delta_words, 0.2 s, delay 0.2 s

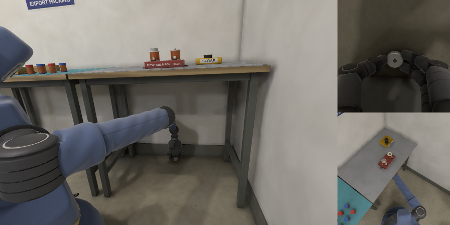R 19 809 1226, 2 100 4, -99 1 16, 27, tips 0 -25 176, 15 25 178, -15 24 177. Base. Camera 845, -2 31 95, 100 5 0

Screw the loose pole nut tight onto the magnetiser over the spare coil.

R left 6 up 24 near 44 tipaway 9 tipright 1 close 15t500513495i500489497m500489496 B500500500
